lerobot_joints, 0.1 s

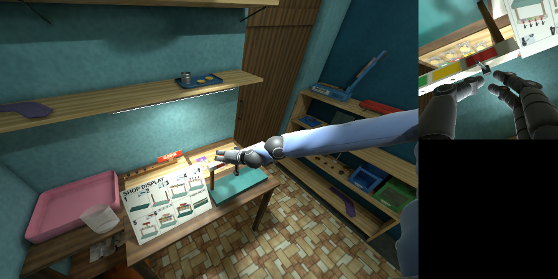R joints 96 61 -122 131 -16 -46 45, 740 -207 311, 75 27 -61, -5 93 36, 12, tips 0 -20 176, 15 19 177, -15 10 175. Torso joints 860. Base. Head -11 37. Camera 142 -24 909, 78 -14 -61, -18 -98 0
{"j1.pos": 96.2, "j2.pos": 60.8, "j3.pos": -121.9, "j4.pos": 131.3, "j5.pos": -16.4, "j6.pos": -45.8, "j7.pos": 45.1, "grip.pos": 8, "thumb_x.pos": 0.0, "thumb_y.pos": -19.5, "thumb_z.pos": 175.9, "index_x.pos": 15.2, "index_y.pos": 18.9, "index_z.pos": 177.5, "middle_x.pos": -15.2, "middle_y.pos": 10.4, "middle_z.pos": 175.2, "t1.pos": 860.3, "forward.pos": 0.0, "left.pos": 0.0, "turn_left.pos": 0.0, "pan.pos": -10.6, "tilt.pos": 37.5}

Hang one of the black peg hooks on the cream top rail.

{"j1.pos": 98.1, "j2.pos": 59.0, "j3.pos": -121.1, "j4.pos": 131.5, "j5.pos": -20.5, "j6.pos": -45.9, "j7.pos": 49.7, "grip.pos": 16, "thumb_x.pos": 0.0, "thumb_y.pos": -25.0, "thumb_z.pos": 176.2, "index_x.pos": 15.2, "index_y.pos": 23.1, "index_z.pos": 177.8, "middle_x.pos": -15.2, "middle_y.pos": 21.1, "middle_z.pos": 177.2, "t1.pos": 859.5, "forward.pos": 0.1, "left.pos": 0.1, "turn_left.pos": 0.0, "pan.pos": -10.6, "tilt.pos": 37.5}
